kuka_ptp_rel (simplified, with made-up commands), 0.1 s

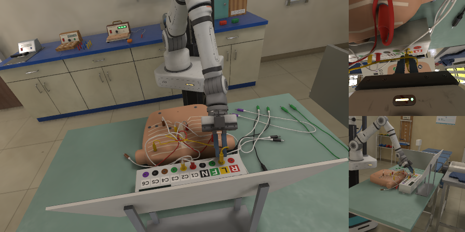R joints -41 42 111 -143 25 159, 591 388 884, 70 28 -65, -36 93 1, 11. Torso joints 499. Base. Camera 992 486 1374, -67 -41 -62, -42 90 -14

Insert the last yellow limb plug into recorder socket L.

GRIP(0.0)
